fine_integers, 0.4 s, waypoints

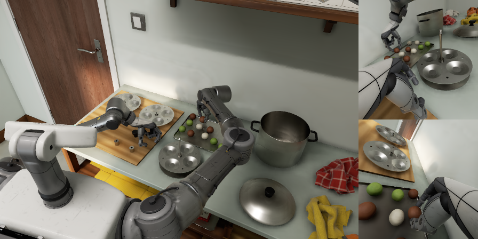R 840 -205 872, 0 0 -100, 72 69 0, 16, tips 15 27 134, 16 71 135, 7 47 76, -11 43 68. L 586 -17 877, -25 -24 -94, -69 72 -1, 19, tips 16 -26 122, 18 -76 124, 7 -47 80, -11 -43 70. Base. Camera -237 -385 1768, 74 21 -64, 27 -96 -1
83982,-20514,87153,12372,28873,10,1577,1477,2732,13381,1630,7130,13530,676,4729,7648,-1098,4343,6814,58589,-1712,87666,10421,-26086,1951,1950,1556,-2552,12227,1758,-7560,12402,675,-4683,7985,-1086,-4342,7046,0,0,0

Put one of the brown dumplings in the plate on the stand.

75528,-19473,89802,12567,28749,25,77,1454,3008,13307,1641,6758,13457,673,4730,7409,-1098,4442,6588,58478,8043,87209,10738,-26045,1827,2032,1580,-2514,12230,1761,-7567,12399,675,-4755,7937,-1130,-4335,7008,-2,3,2
